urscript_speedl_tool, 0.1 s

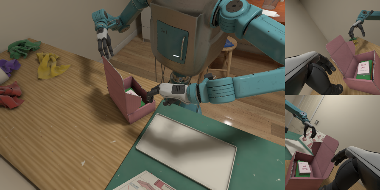R -199 477 700, 22 85 -48, -9 -47 -88, 76, tips 15 1 124, 21 92 125, 4 92 125. L 30 477 390, -40 89 23, 89 44 -13, 41, tips 15 -19 124, 21 -74 125, 5 -75 125. Base. Camera 664, -5 75 66, 100 6 0

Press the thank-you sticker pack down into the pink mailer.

speedl(in_tool([-0.001, 0.026, 0.038, 0.24, -0.08, -0.68]), a=5) # right
rq_move(53) # right
set_thumb([0.000, 0.000, 0.000]) # right
set_index([0.000, 0.000, 0.000]) # right
set_middle([0.000, 0.000, 0.000]) # right
speedl(in_tool([0.054, -0.008, 0.039, -0.12, -0.12, 0.65]), a=5) # left
rq_move(155) # left
set_thumb([0.000, 0.018, 0.002]) # left
set_index([0.000, -0.020, 0.003]) # left
set_middle([-0.010, -0.018, 0.000]) # left
set_base([0.000, 0.000, 0.00])
